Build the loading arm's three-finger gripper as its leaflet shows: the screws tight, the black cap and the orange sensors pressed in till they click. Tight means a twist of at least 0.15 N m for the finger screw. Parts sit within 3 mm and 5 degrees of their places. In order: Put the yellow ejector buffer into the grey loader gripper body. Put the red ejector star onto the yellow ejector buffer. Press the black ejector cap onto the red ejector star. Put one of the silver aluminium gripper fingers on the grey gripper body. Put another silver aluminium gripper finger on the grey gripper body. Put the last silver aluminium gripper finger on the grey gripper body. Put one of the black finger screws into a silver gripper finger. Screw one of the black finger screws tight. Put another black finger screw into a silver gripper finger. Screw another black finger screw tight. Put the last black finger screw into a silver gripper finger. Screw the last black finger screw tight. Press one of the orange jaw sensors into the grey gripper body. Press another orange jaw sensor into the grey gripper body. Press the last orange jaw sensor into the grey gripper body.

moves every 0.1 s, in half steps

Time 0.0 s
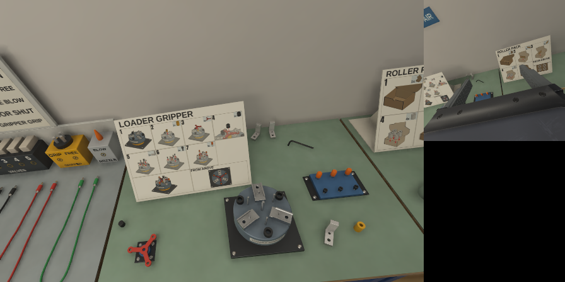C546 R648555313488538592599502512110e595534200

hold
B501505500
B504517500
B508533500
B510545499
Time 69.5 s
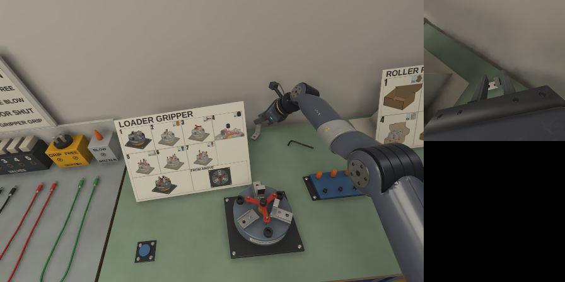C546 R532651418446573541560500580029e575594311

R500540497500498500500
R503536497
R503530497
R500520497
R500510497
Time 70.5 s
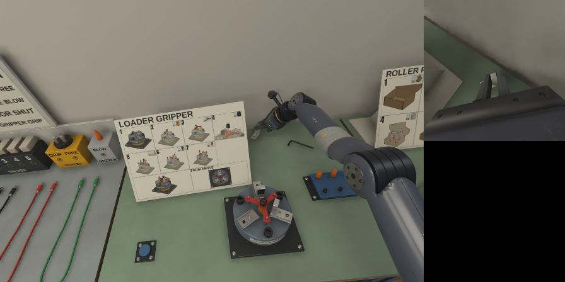C546 R532659418445573541559500580012e575598312

hold
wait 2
R501498499500500500495
R501490499
R503482497
R503468497
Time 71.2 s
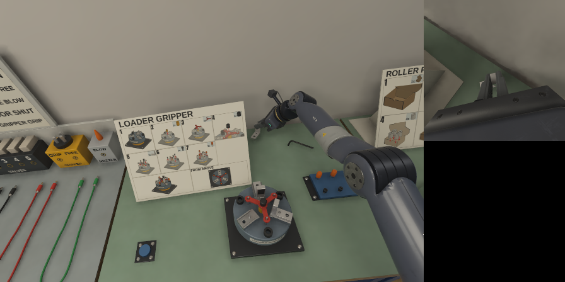C546 R532658418445573540559500580011e575598312

R500462497
R500460497
R501464499
R501478499
hold
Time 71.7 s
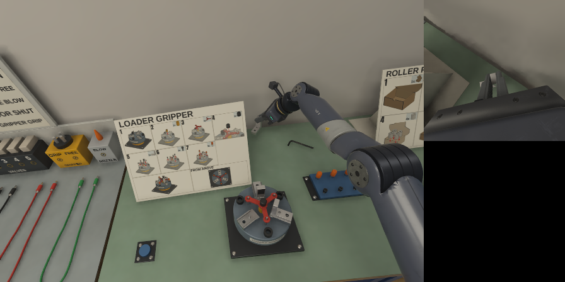C546 R532649418445573540559500580011e575595311

hold
hold
hold
R507482483500500508500
R513466467499502517500
R518448449502504523500
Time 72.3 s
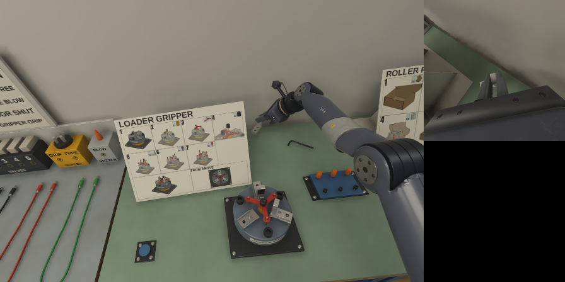C546 R533646415441570541560504580011e577587309

R519442434503506527500
R518436422504510529500
R514440414506516527500
R510442410507520523500
R508446407508522517500
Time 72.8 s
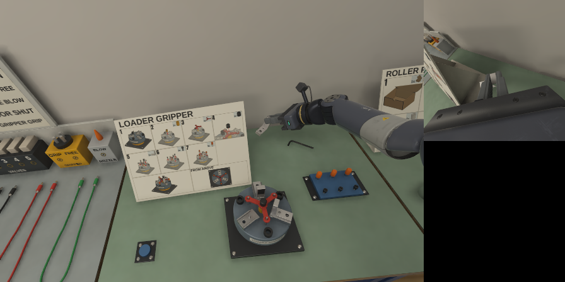C546 R537630395432551553567514573011e582558291

R505450407509522513500
R502452407508522509500
R501456405507524505500
R498458402507522502500
R495460402507520499500
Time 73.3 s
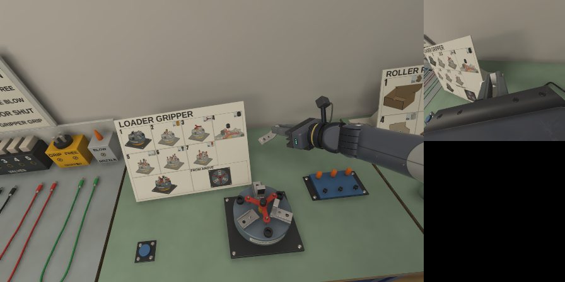C546 R538618370443542570581514557011e581539264

R492462402506518497500
R490466402503514497500
R488470400502512496500
R484472399500508494500
R483476400497504494500
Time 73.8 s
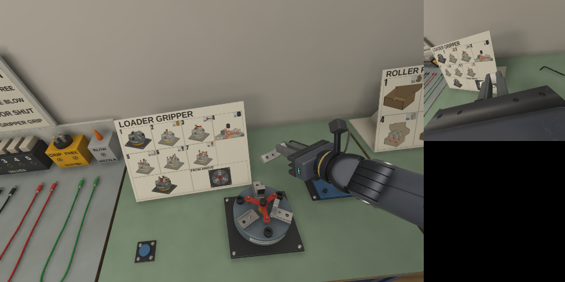C546 R534609343454542579588509546011e583530236

R478482401496498493500
R475488407495492491500
R478496431496492493500
R481502458496494496500
R482506471496494496500
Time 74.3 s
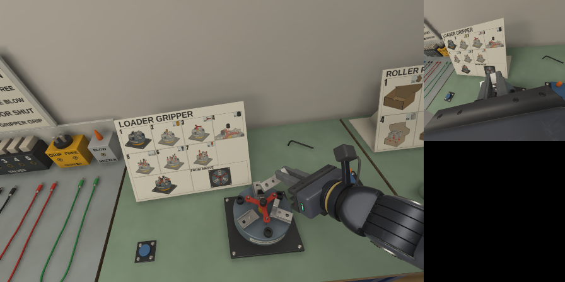C546 R529607322454548575587505550011e590530218

R483504472499494496500
R485504471499494496500
R485508468496494496500
R485508468496494496500
R485506471496492496500
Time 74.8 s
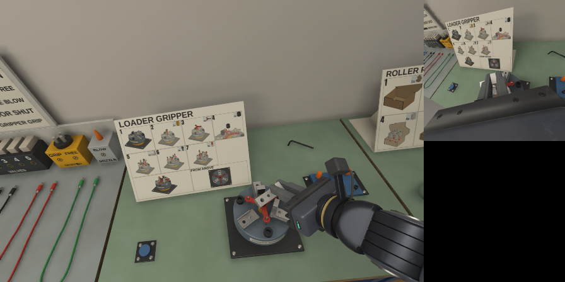C546 R525609314452552571584503554011e593530215

R479514473493492493500
R467534478488492487500
R459552494484494482500
R462562515480500481500
R469560528478504485500
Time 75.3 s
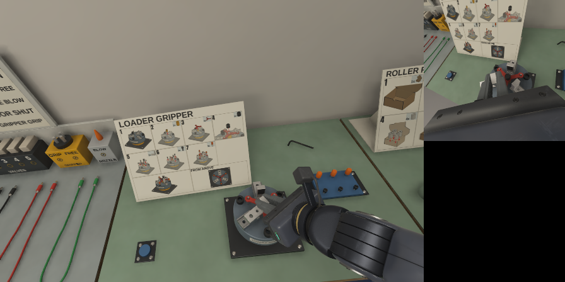C546 R516619311457566562582499558011e586529225

R480542526484506491500
R490528519490504495500
R498520507496502498500
R501516501
R501510499
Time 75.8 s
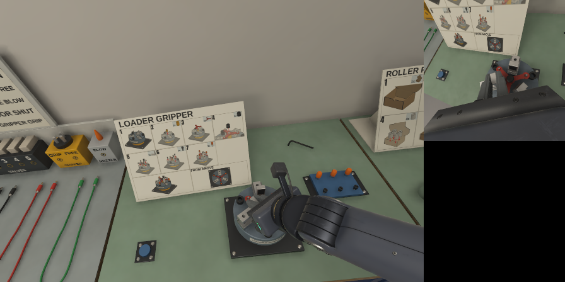C546 R513628315462573557583500555011e578530234

R503506500
hold
hold
R501498499
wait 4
R503500500
hold
hold
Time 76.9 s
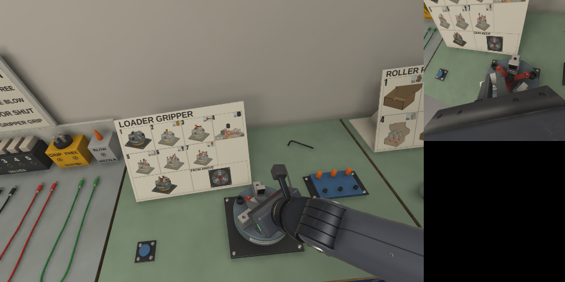C546 R513629315462573557583500555011e578530234

hold
hold
R501498501
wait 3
R501504499
R501508499497500500500
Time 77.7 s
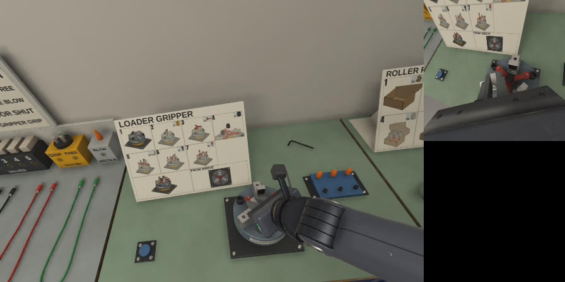C546 R513629315462573557583500555011e577530235

R501508499
R503506500
R503508500
R501508499
R501510499
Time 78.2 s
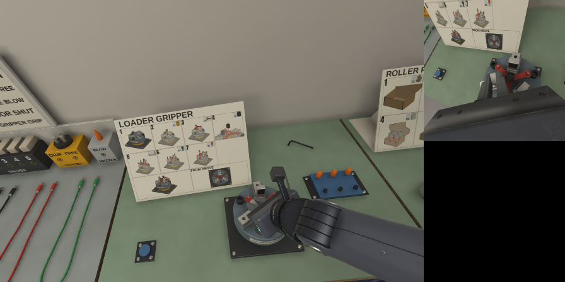C546 R513632315463574556583500555011e576531236

R501512499
R501512501
R501508501
hold
hold
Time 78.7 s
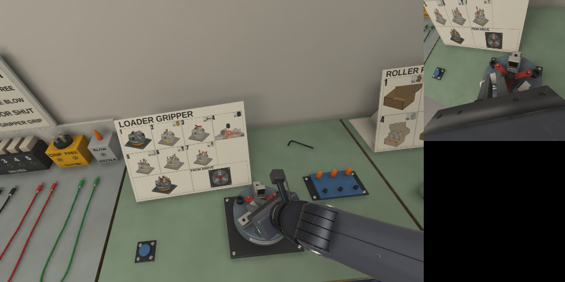C546 R513634315462574556583501555011e575531238

R500504500500500500510
R500504500500500500509
hold
R503498500
hold
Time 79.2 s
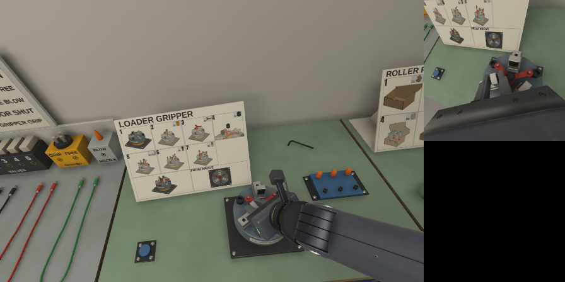C546 R513634316462574556583500555020e575531238

hold
hold
R503478500
R507458502499502501506
R535450509497514503500
R564454520494528505500
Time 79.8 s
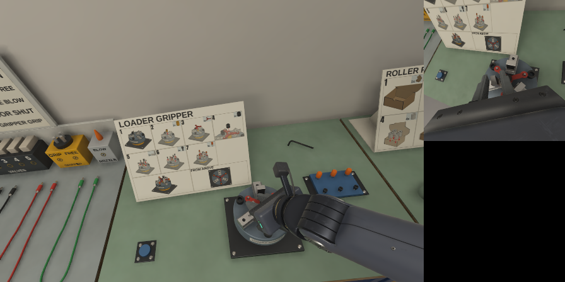C546 R516627316464574557585502552026e579530233

R589464527490538507500
R604476532486546505500
R610490536481550503500
R609502534480550505500
R609512534479550503500
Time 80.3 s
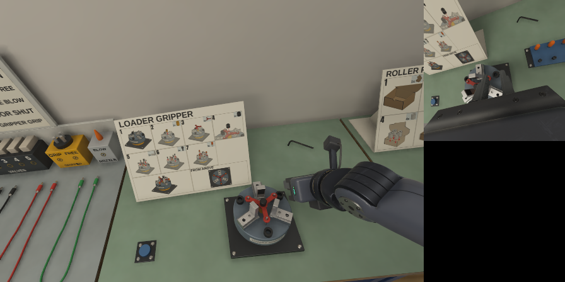C546 R542622324483581556598512513026e585530228

R610518533476552503500
R609526534474552504500
R607532533474550504500
R603538531473550506500
R599542529473550506500
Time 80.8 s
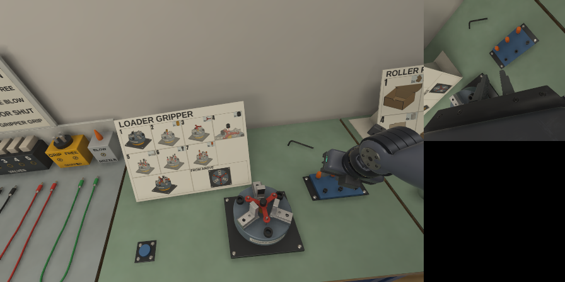C546 R570629333501592539592514464026e584531240

R598546528473548506500
R595552528471546507500
R588558526470544508500
R580562523473542508500
R567556518477534507500
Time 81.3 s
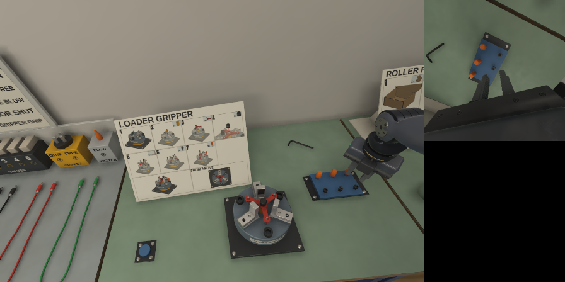C546 R594644340504599511568506427026e589538264

R552548513481526506500
R531534507487518506500
R517520504493510504500
R507506502497504500500
hold
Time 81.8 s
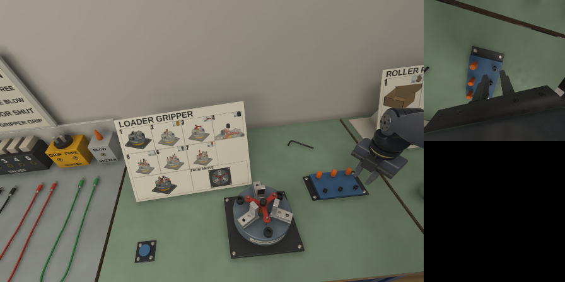C546 R603652342500600500556500417026e593545274

hold
hold
R500500497
hold
hold
R501498499
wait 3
R499518499
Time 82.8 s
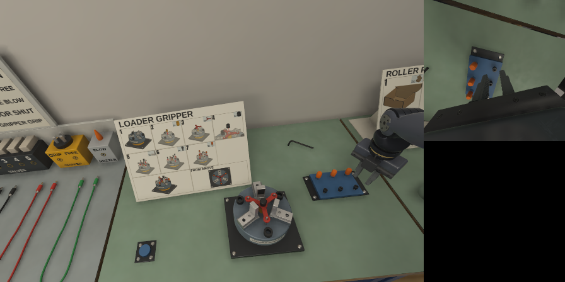C546 R603652342500600500556500417026e593544274

R497538497
R497546497
R500542497
R500532497
R500522497
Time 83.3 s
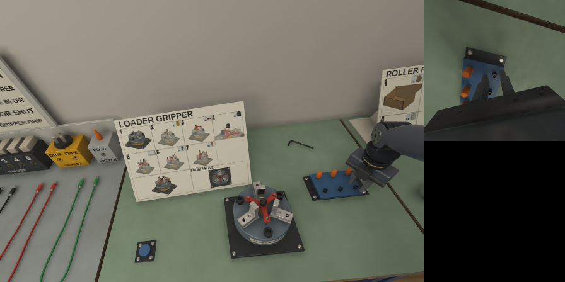C546 R602663342500600500556500417026e594548279

R499510499
R500504500
hold
R501498499500500500474
hold
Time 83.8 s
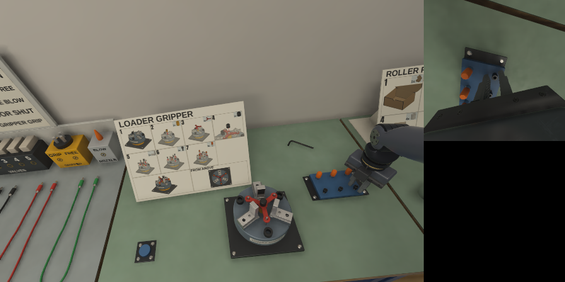C546 R602664342500600500556500417017e594549280

hold
hold
hold
R500492497
R500482497
R501470499
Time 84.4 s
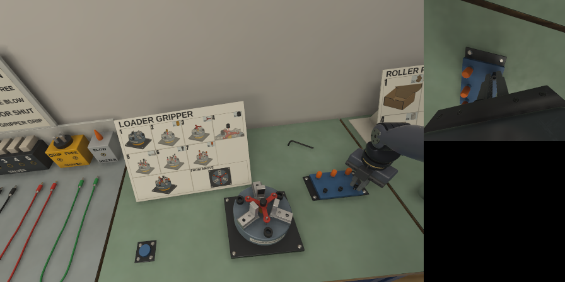C546 R602663342500600500556500417012e594548279

R501462499
R501460499
R500468497
R500480500
hold
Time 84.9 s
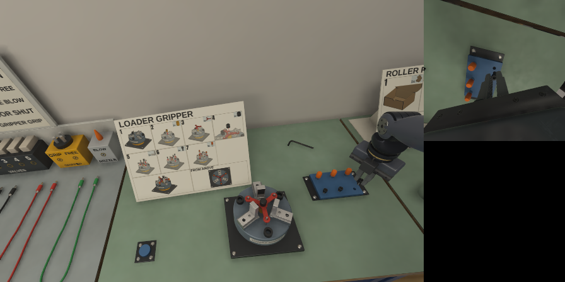C546 R602655342500600500556500417012e593545275

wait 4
R500500497
hold
hold
R500498497
hold
R499496499
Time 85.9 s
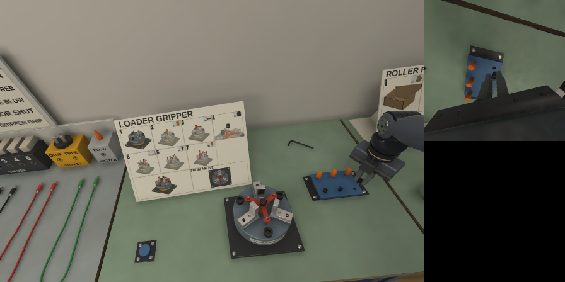C546 R602654342500600500556500417012e593545275

R486488496501494501500
R472476496503486500500
R451462493503476500500
R437452492503470500500
R425450492503464500500
